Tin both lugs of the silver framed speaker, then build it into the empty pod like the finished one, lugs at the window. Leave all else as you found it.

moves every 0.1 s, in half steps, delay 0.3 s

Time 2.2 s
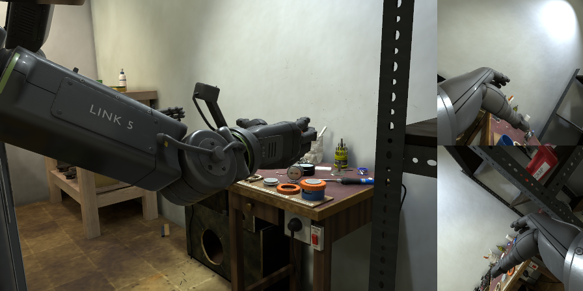C510 R518515382509491599600505491080t513490603i518589604m503590605r489590602l476588586e436480314 L465525506591497459463539416080t513510603i518411604m503411605r489410602l476412586e376484475

hold
B502503502
B508512507
B516524514
B524536521
B529544526
B533550529
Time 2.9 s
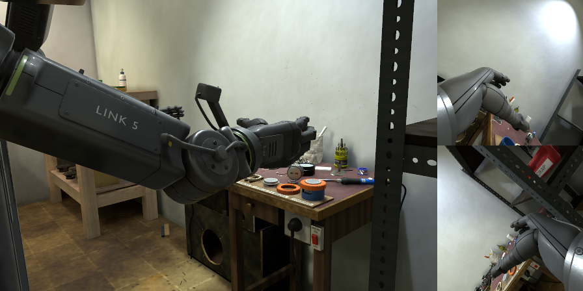C510 R519515386508491599600505493080t513490603i518589604m503590605r489590602l476588586e437480317 L464524509592498460464539415080t513510603i518411604m503411605r489410602l476412586e376484477

B534553531
B534552531
B531548528
B527541524
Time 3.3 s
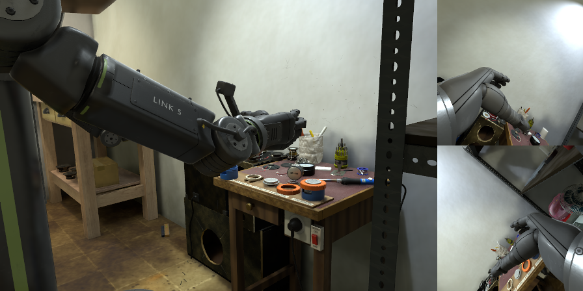C510 R522515417500491600600505500080t513490603i518589604m503590605r489590602l476588586e445480339 L458525535594498467471539413080t513510603i518411604m503411605r489410602l476412586e373484495

B520531518
B513519512
hold
hold
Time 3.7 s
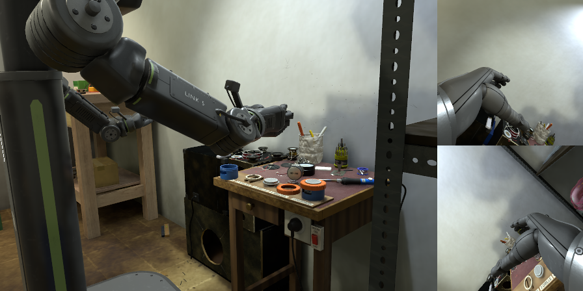C510 R523515449492492599600505508080t513490603i518589604m503590605r489590602l476588586e453480365 L450525561597497475478539410080t513510603i518411604m503411605r489410602l476412586e368484515

hold
hold
hold
hold
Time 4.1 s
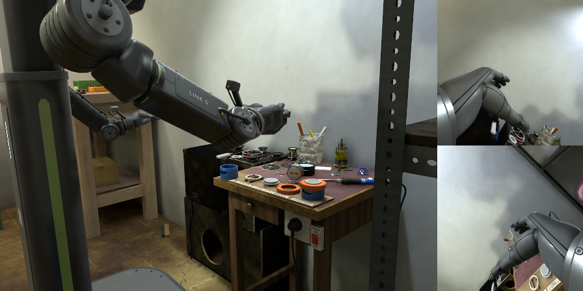C510 R523515453491491599599505510080t513490603i518589604m503590605r489590602l476588586e454480371 L448525565597498476479539410080t513510603i518411604m503411605r489410602l476412586e367484519

hold
hold
hold
R500510500e500510500 L500510500e500510500
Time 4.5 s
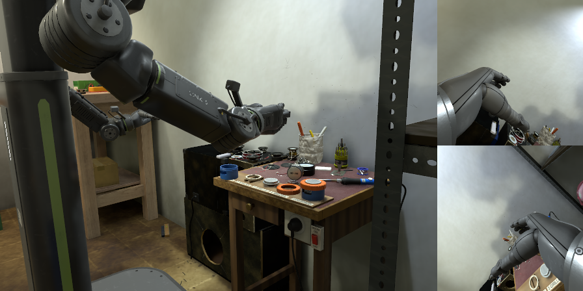C510 R523515453491491599599505510080t513490603i518589604m503590605r489590602l476588586e454480371 L448525565597497476479539410080t513510603i518411604m503411605r489410602l476412586e367484519

R500526500e500526500 L500526500e500526500
R500546500e501544502 L500546500e503544500
R500560500e501554504 L500558500e507554502
R500562500e502556506 L500562500e508556501
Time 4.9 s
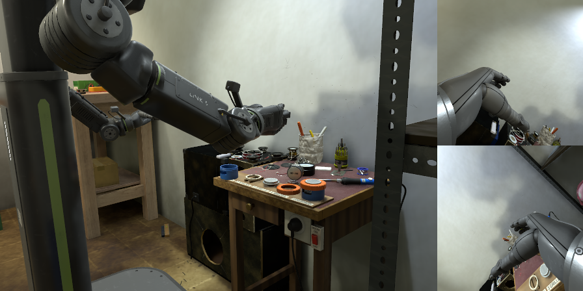C510 R523516453491491599599505510080t513490603i518589604m503590605r489590602l476588586e454480371 L448526565597498476479539410080t513510603i518411604m503411605r489410602l476412586e367484519

R500556500e501554502 L500556500e504554502
R500552500e500552500 L500552500e500552500
R500552500e500552500 L500550500e498552501
R502548499e499550498 L500548500e497550500
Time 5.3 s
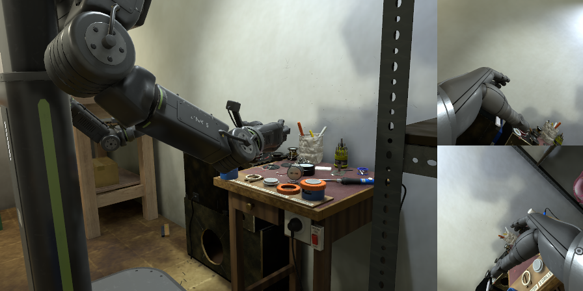C510 R523526453491491599599505510080t513490603i518589604m503590605r489590602l476588586e454488372 L448536565597497476479539410080t513510603i518411604m503411605r489410602l476412586e368493519

R502536499e498546494 L500538500e490546498
R500520500
hold
hold
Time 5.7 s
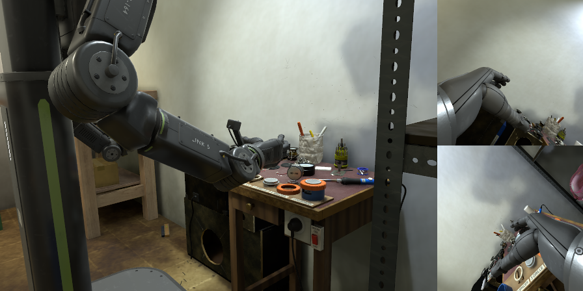C510 R523535453491491599599505510080t513490603i518589604m503590605r489590602l476588586e455497372 L448544565597497476479539410080t513510603i518411604m503411605r489410602l476412586e368502519

hold
hold
hold
hold
Li499500500m500507500r500502500
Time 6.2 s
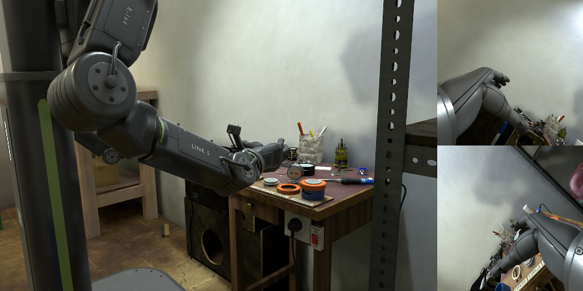C510 R523536453491491599599505510080t513490603i518589604m503590605r489590602l476588586e454501371 L448546565597497476479539410080t513510603i518411604m503411605r489410602l476412586e367505519

Li497500500m500525495r500521501l501508504
Li496500500m501544478r501546487l503534504
Li496500500m502542461r502549465l506552486
Lm501525465r502532455l505542464
Ll503520464
Lm500501493l500503478
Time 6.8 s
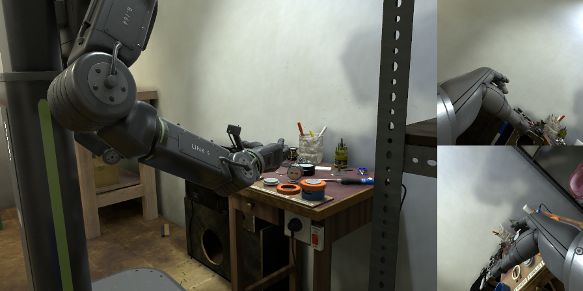C510 R523536453491491599599505510080t513490603i518589604m503590605r489590602l476588586e454501371 L448546565597497476479539410068t513510603i514411604m504448591r490447596l478436592e367505519

Lm500500498r500500496
R502502496499500498500t500503501i500497501m500497500r500497500l500498501 L505500496501500502500t500497501i500507501m500500499l500499497
R500508482489502491500t500509501i500491501m500491500r500491500l500494503 L520498483502502509500t500492501i500513495
R501516465479506482500t500512501i500488501m500488500r500488500l500492504 L540496467502506517500t500490497i500515489
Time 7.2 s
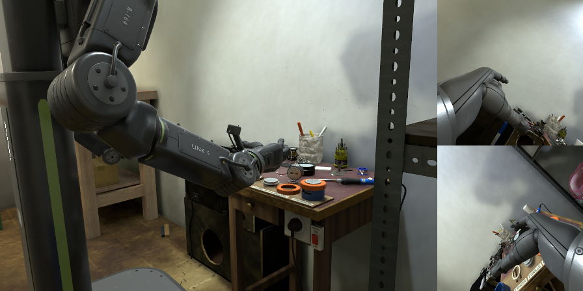C510 R523536453491491599599505510080t513490603i518589604m503590605r489590602l476588586e454501371 L448546565597497476479539410061t513511603i513411604m505463563r492467557l482468552e367505519

R501526443465508472500t500512500i500488500m500488500r500488500 L563494447504510526500t500489492
R500534428457510466500t500511500i500490500m500488500r500488500l501494503 L581492432506512534500t500489488i500503494
R500540421450512458500t500511500i500489500m500488500r500488500l501491502 L593492421507514539500t500493496i500502500l500500499
R500546421448512455500t500502500i500497500m500495500r500495500l500491502 L598490417507514542500t500495501i501506498m500500498r500499498l500500498
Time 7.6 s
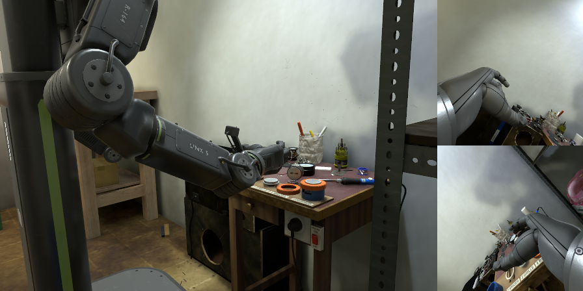C510 R523538449492500600600499508066t513500605i518578606m503579605r490579602l476581589e453500371 L452546561597503474475538411043t513501603i513428597m505463563r492467556l482467551e366505518

R500554431445512455500t500506500i500498500r500496500l500491500 L600490417507516544500t500500498i500499500m501500500r500499500l501500500
R502564442446512457500t500501500i500497500m500497500r500497500l499502499 L602490416507516544500t500498498i500501500m500500499l501500500
R504574459446514457500t500504500i500495500m500495500r500496500l499499498 L602490416507516544500t500496497i500503500m500500498r500500498l500500498
R505584472446514457500t500504500 L602490416509516543500t500495499i501506499m500500497l500500498
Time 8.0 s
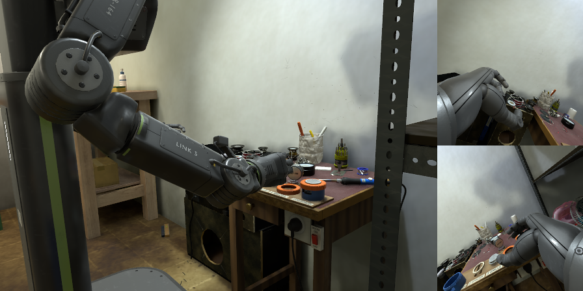C510 R524546436502529596597477505046t513509605i518568606m503568605r490568602l478569593e448497369 L468545548591526467460534415031t513492597i513432593m505463562r492466555l482467549e364504516

R504590480445514455500t500504500m500499500l500496500e475546583 L603490417509516543500m500500497l501500498
R505594485445512455500t500509498i500495499m500498499e484548591 L605490416507516544500t500502498i500496499m500500503r500500502l500500502
R504596486445512455500t500501500i500498500m500499500 L605490416507516544500t500505498i499494500r500500502l500500502
R505596488445512455500i500501500l500499500 L603490415507516544500m500500503e613536526
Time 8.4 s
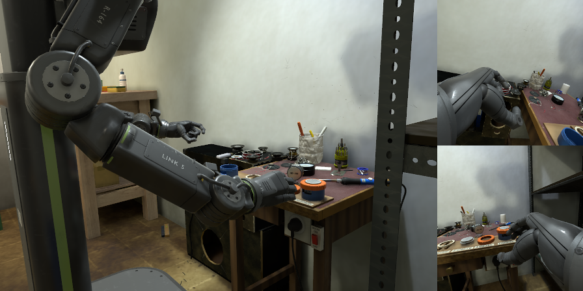C510 R525560428521555581588454509037t513514605i518564606m503564605r490564602l477567592e442500376 L485545533578549461445525421026t513488594i514435593m505463559r492466553l482467548e368506518

R504596486446514457500i500502500 L602492416507516542500r500500501e626532517
R504590489449512460500e538536568 L596492421506514540500e633526506
R502578490455510467500e545528545 L582492433506512534500
R502560493465508475500e544520526 L566492448505510527500
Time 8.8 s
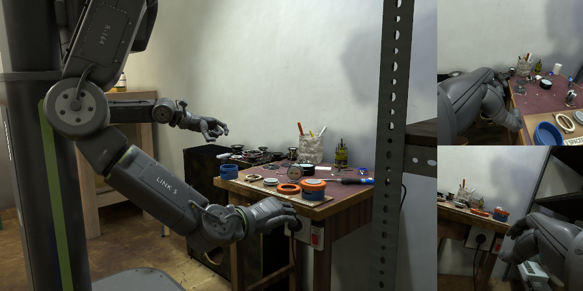C510 R526577425543569558574436520033t513516605i518562605m503563605r490564602l477565592e441508392 L502544518559569458433512427032t513492592i513430593m505463562r492466555l482467550e383512522

R500536494478506484500 L539496469
R500516497 L517498485501504507500
hold
L499498498
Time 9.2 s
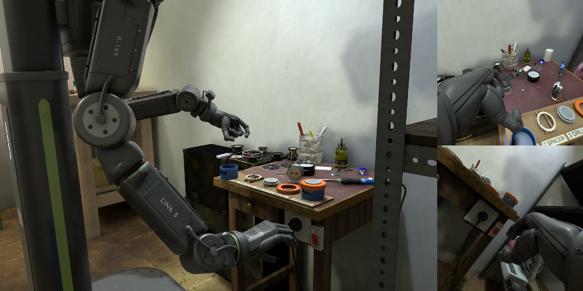C510 R527590422560571538563429533034t513516605i518563605m503563605r490564602l477565592e448514402 L516543507542580457427501432033t513492592i513430593m505463562r492466555l482467550e404516522

hold
R503500503
R518504514
R535508525500502500500
R556514539
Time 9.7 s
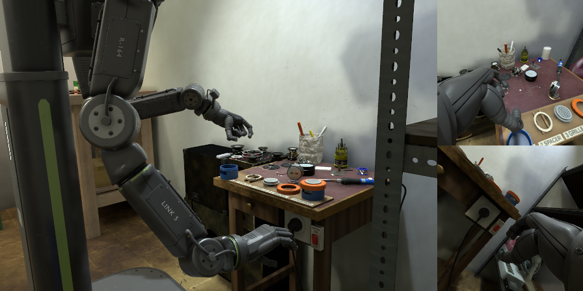C510 R528591422562571535562429534034t513516605i518563605m503563605r490564602l477565592e450515403 L517543506540581457426500433033t513492592i513430593m505463562r492466555l482467550e408516521

R566516548
R568514550498502501500
R560512544
R545506533
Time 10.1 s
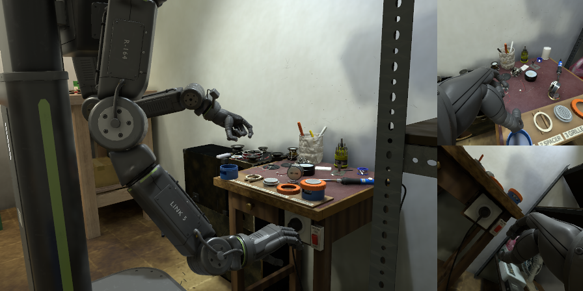C510 R533593426562570535562429534034t513516605i518563605m503563605r490564602l477565592e455516405 L517543506540581456426500433033t513492592i513430593m505463562r492466555l482467550e408516521

R532502525500502500500
R524500519
R520500517
R518500514
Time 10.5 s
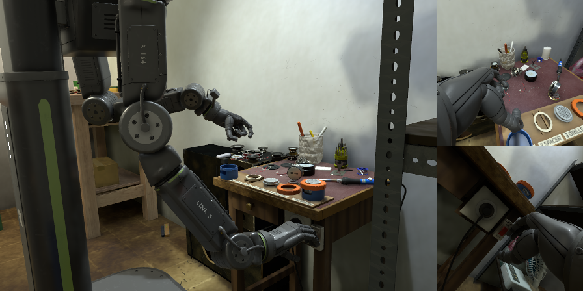C510 R543595433562571534563430534034t513516605i518563605m503563605r490564602l477565592e465518410 L517543506540581456426500433033t513492592i513430593m505463562r492466555l482467550e408516521

R513498512
Ri500505501
R507498505i501509502
Ri501511502
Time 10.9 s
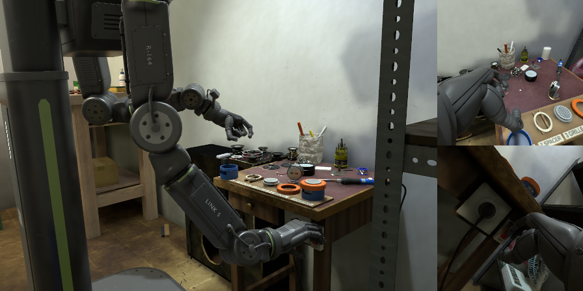C510 R547595436562571533563430533032t513516605i517559604m503563605r490564602l477565592e469518412 L517543506540581456426500433033t513492592i513430593m505463562r492466555l482467550e408516521

Ri501513502
Ri501515502
R505500506i501517502
R507500508i501518502
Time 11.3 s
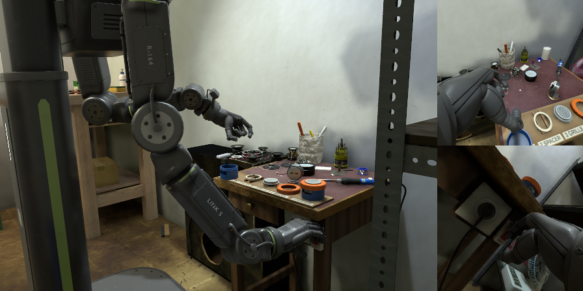C510 R548595437562571533563429533030t513516605i517555604m503563605r490564602l477565592e469518412 L517543506540581456426500433033t513492592i513430593m505463562r492466555l482467550e408516521

R511500509i501520502
R513500512i501520502
R516500512i501522501
Ri502524501
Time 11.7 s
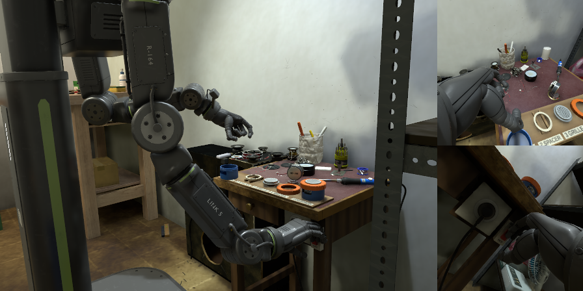C510 R548595437562571534563429533031t513516605i517556604m503563605r490564602l477565592e469518412 L517543506540581457426500433033t513492592i513430593m505463562r492466555l482467550e408516521

Ri502526501m500501500
Ri502527501m500502500
Ri502529501
Ri502530501m500503501
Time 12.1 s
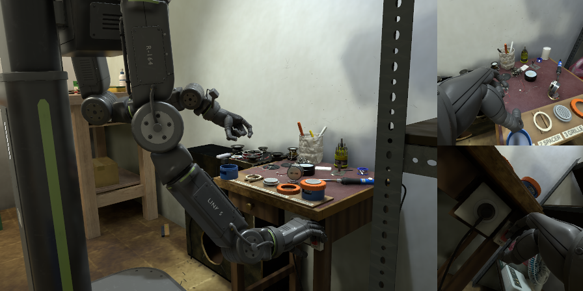C510 R548595437562571534563429533030t513516605i517555604m503561605r490564602l477565592e470518412 L517543506540581457426500433033t513492592i513430593m505463562r492466555l482467550e408516521

R513502512i502531500
R515502514i502533500m500503501
R516502515i502534499
R519502515i503535499m500503500
R520502517
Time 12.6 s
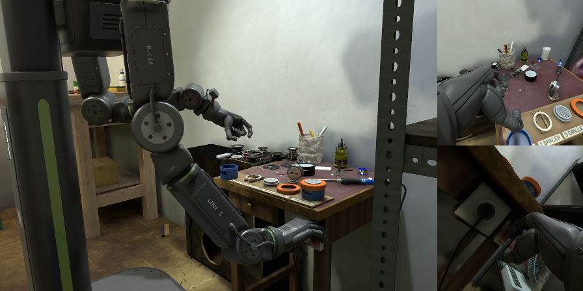C510 R548595437562571534563429533030t513516605i517555604m503562605r490564602l477565592e470518412 L517543506540581457426500433033t513492592i513430593m505463562r492466555l482467550e408516521

Ri503536499
Ri503538498
Ri503537498
Rm500504501
Ri503538498
hold
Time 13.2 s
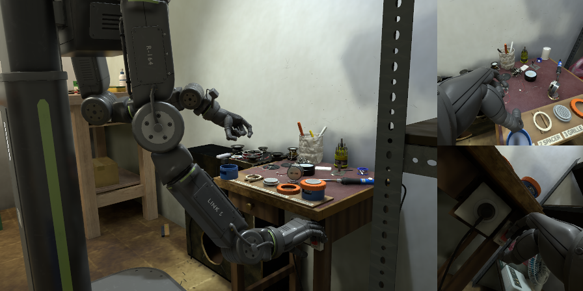C510 R548595437562571534562429533030t513516605i517555603m503562605r490564602l477565592e470518412 L516543506540581457426500433033t513492592i513430593m505463562r492466555l482467550e408516521

Lt500498499i500501498
R507496508m500505501 L507504502501498502500t500492499i500506499
R490488498 L511508501503496503500t501488499i501511499
R467476484 L517514498502494506500i502512500
R450462470m500500499 L519516497502494506500t501491500i501512500e526500496
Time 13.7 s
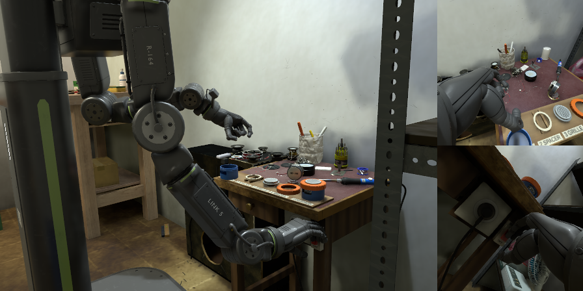C510 R548595437562570534562429533030t513516605i517556603m503562605r490564602l477565592e470518412 L516543506540581457426500433031t513491591i513431592m505463562r492466555l482467550e408516521

R455468473m500497499 L516510497503494503500i501505500e529490530
R471478483i501503499 L509504498i500505500e529478573
Ri500497501m500498500 Lt500496500e530464601
Ri499494501 Lt500503499i501504499m500500499e536454607
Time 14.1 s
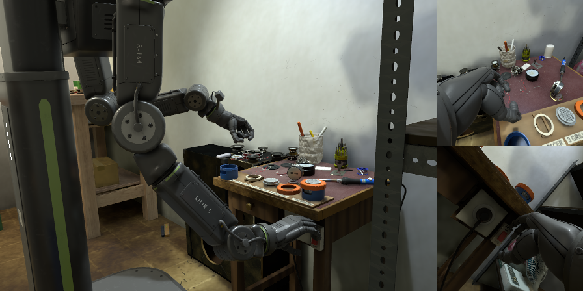C510 R543591434562571533563430533048t513516605i520588603m503565605r490564602l477565592e461518409 L520546506539583459428499430011t514478591i514445592m505463562r492466555l482467550e410517520

Ri499492502 Lt500503500i500501500m499500500e543446603
Ri498486502 Lt500498500m500500501e548440597
Ri499487501r500499500 L498500501t500498499i500502499m501500500e552436587
R489480494t500502500i499495500m500497500r500497500l500498500e477492480 L504504502500500503500t500498500i500499500m501500500e551448559
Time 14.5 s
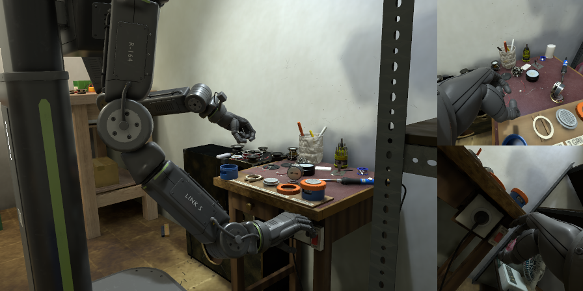C510 R540589432562571533563430533045t513515605i519584604m503563605r490564602l477565592e455517407 L521546505540583461429500429008t514476591i515449591m505463562r492466555l482467550e416512533

R477450486i500495500e445480458 L513512499502496506500t500500499i500501500e544470523
R473414484t500502500i500491500m500498500e419466444 L520516496504494507500t500497499i500503499m499500499r500500499l500500499
R481386493t500503500i500499500e418458434 L523516493504492507500t500499500i500501500m499500500r499500500l500500501
R491370502t500510498i499498499m500498499e428454433 L526518493504492507500t500499500i500498500r500500501l500500501
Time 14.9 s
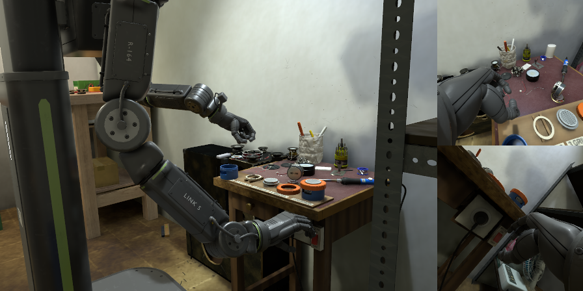C510 R540588432562571533563430533037t513516605i518571606m503562605r490562602l477564592e455516407 L521547506539583461430500429006t514475590i515449591m506464562r492466555l482467550e424502548

R499364508t500500499i500495500m500501500e442454437 L527518495505490509500r500500501
R512374516499496498500t500503499i500495499m500499500e468464440 L529520493507490508500
R529390527494490500500t500495501i500495500m500501501e504474438 L526518493507490508500
R551418543490482504500i500498500 L526520493505490506500
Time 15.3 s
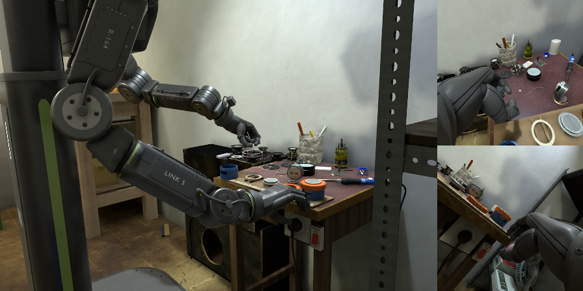C510 R537569430562572533563430533028t513522604i518566605m503560605r490561602l477563592e441510396 L525550505537586464433498426004t514474590i515449591m505464562r492466556l482467550e430501546

R576444559484476506500 L527518495505490506500e539496474
R593468573481470509500 L527520495505490506500e541494474
R602480580478468508500 L527518495507492508500
R602490580474464510500 L526518493505492509500
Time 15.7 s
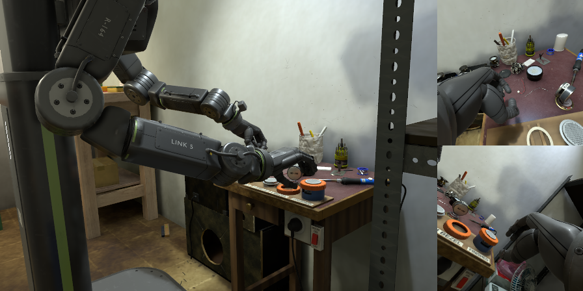C510 R542552436558574534562433540029t513519604i518561605m503561606r490561602l477563592e440505385 L530554504535588469438498422005t514473590i515448591m505464562r492466556l482467550e436502541

R597496577470460511500 L526518493505490509500
R588502567467456513500 L524518495504490507500
R576508556467456513500 L523516496504492505500
R568510544467458513500 L520516496504492505500
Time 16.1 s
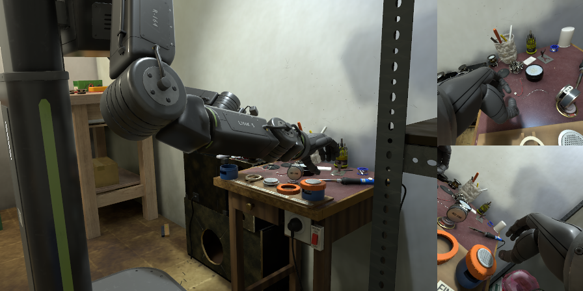C510 R561549452546582534554444563030t513518605i518561605m503561606r490561602l477563592e481501371 L536558503532591475443497418005t514473590i515448591m505464562r492466556l482467550e445501534

R562510534471462512500 L516514497504494505500
R555508526472466511500 L514512495504494505500e529490475
R551508525475468511500 L514510498504494505500e528488478
R552508529472466511500 L516510497504494505500e531486475
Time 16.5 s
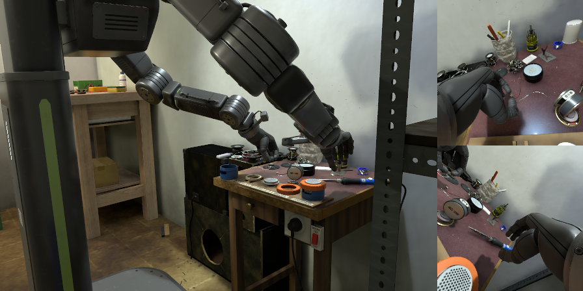C510 R571551461532590528540460582030t513518605i518561605m503561606r490561602l477563592e510488373 L539560502530593478446498416005t514473590i515448591m505464562r492466556l482467550e448501530

R556510533471464512500 L519512497504494505500e533484471
R562506534470462511500e575428652 L519512497504494505500e532484467
R560502532470464508500e546458646 L516510497503494503500e528486468
R546500529476470505500e523484621 L511506498503494503500
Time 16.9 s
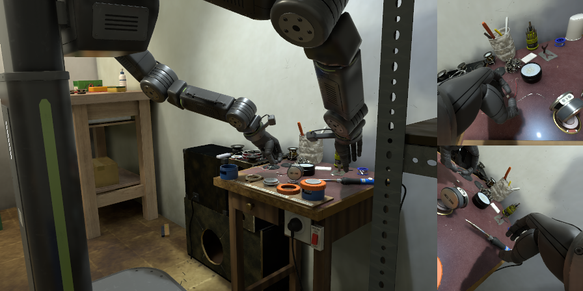C510 R580554466521596520525475594030t513518605i518561605m503561606r490561602l477563592e532471387 L542563502528594481450498414005t514473590i515448591m505464562r492466556l482467550e453499525

R524498519484482503500e509496577 L506504498
Re503500537
hold
hold
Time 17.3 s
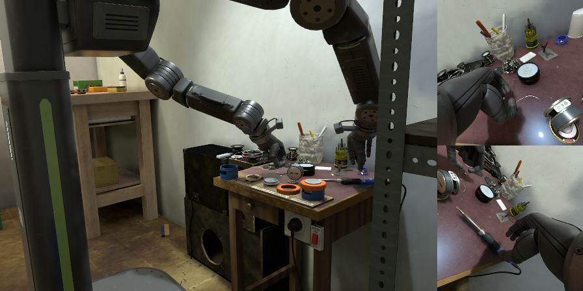C510 R590556472513599508505492600030t513518605i518561605m503561606r490561602l477563592e543462413 L545565502527595484453498412005t514473590i515448591m505464562r492466556l482467550e458497519

hold
hold
hold
R494496500 L496496501
hold
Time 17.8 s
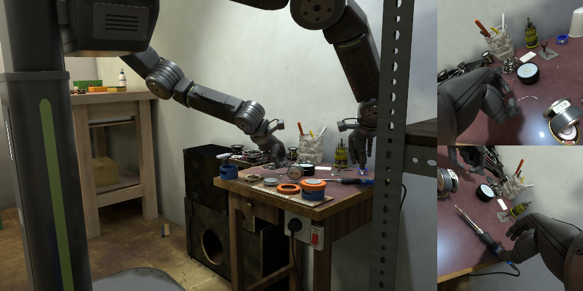C510 R590556472512599507505493600030t513518605i518561605m503561606r490561602l477563592e543462414 L545565501526595484453499412005t514473590i515448591m505464562r492466556l482467550e458497519

hold
hold
R500508503 L497506500
R502520506 L497514500
R505532509 L497524500
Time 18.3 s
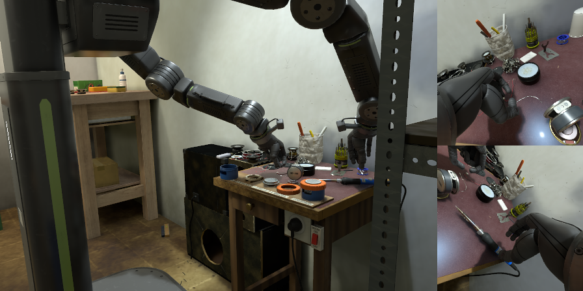C510 R589555472512599507505493600030t513518605i518561605m503561606r490561602l477563592e543461414 L545565502527595484453499412005t514473590i515448591m505464562r492466556l482467550e458497520

R508540509 L498528501
R508542509 L498528501
R507540508 L497524500
R504532505 L497520500
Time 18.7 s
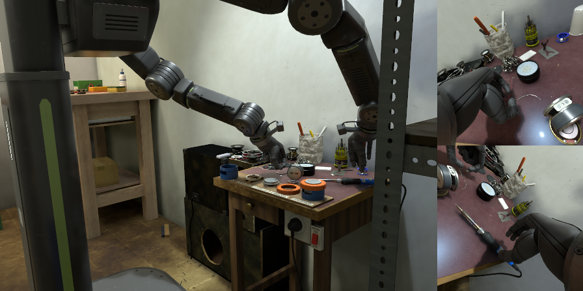C510 R590558473512599507505493600030t513518605i518561605m503561606r490561602l477563592e542465417 L545567502526595484453499412005t514473590i515448591m505464562r492466556l482467550e458497518

R500522503 L497514500
R498514501
R497508500 Lt500500501
R497504500 Li499500501
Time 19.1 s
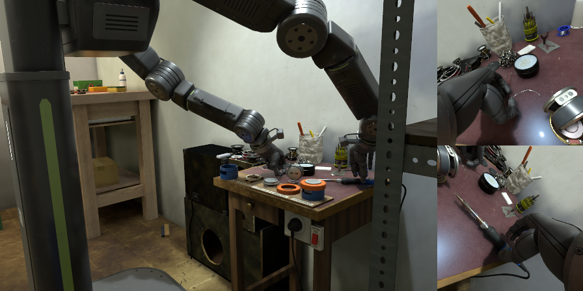C510 R592566474512599507505493600030t513518605i518561605m503561606r490561602l477563592e538475424 L545572502526595484453498412005t514473590i515448591m505464562r492466556l482467550e459498515

hold
Lt501499500i500501500r500500499l500500499
Rt500503500i500497500m500497500r500497500l500498500 Lt501496499i501503499m500500498r500500498l500500498
R497498500t500505500i500495500m500494500r500495500l500496500 Lt501494498i501505498m500500497r500500497l501500498
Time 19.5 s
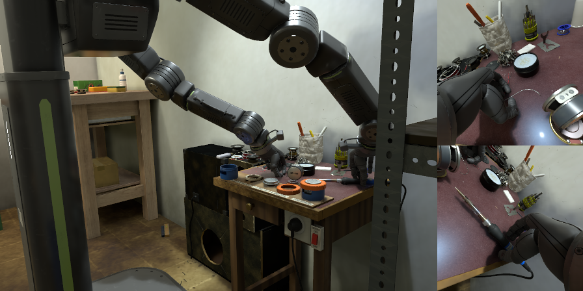C510 R592568474512599507505493600030t513518605i518561605m503561606r490561602l477563592e536478427 L545572502527595484453499412004t514473590i515448591m505464562r492466556l482467550e459497514

Rt500505500i500495500r500495500l500495500 Ll501499498
Rt500505500i500495500m500494500r500495500l500495500 Lm500500497r500500498l501499498
Rt500505500i500495500m500494500r500495500l500495500 Lt500498500i500502500r500500498
Rt500505500i500495500m500494500r500495500l500494500 Lm500500497r500500498l500500498
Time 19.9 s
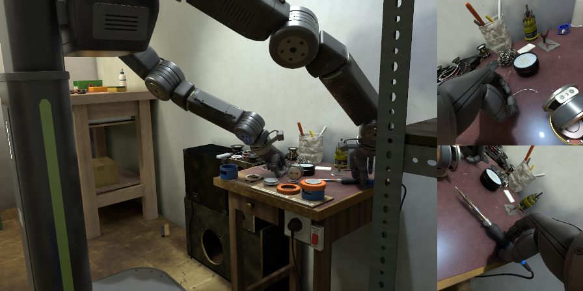C510 R592568474512599507505493600023t513521605i518557605m503557606r490557602l477560592e536478427 L545573502527595484453499412000t515469588i516452589m505464560r492466554l482467549e459497514

Rt500505500i500495500m500494500r500495500l500494500 Lt500498500i500502500r500500498l500500498
Rt500501500i500494500m500499500r500494500l500494500 Lt500498500i500502500m500500497r500500498
Rt500506498i500498499m500498498r500494500l500494500 L498500501i500502500r500500498l500500498
Rt501514496i499495498m500496498 Lt499498500i500502500r500500498
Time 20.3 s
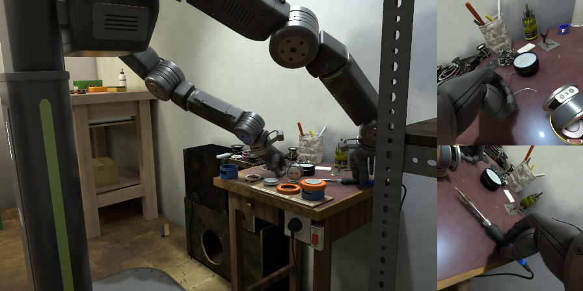C510 R592568474512599506505493600013t513525605i518552606m503550606r490551602l477553592e536478427 L545573501527595484453499412000t516466588i516454589m505464556r492466551l482466546e459497514

Rt502520493i499492497m500495498r500497499 Lm500499499r500499498l500499498
Rt502520493i499491497m500495498r500497499 Lt500497500i500502500m500499499
Ri500489496m501493497l500498500
Rt501518493 Lm500499499r500499499
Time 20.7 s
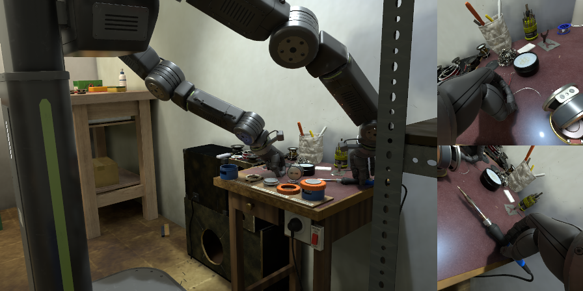C510 R592568474512599507505493600011t513526605i517551606m503549606r489546603l476547592e536479427 L545573502527595484453499412000t515465588i516455589m505464554r492466549l482466544e459497514

Rr501497499 Lt500497499
Li500503499
Lr499499500
Rt499519494
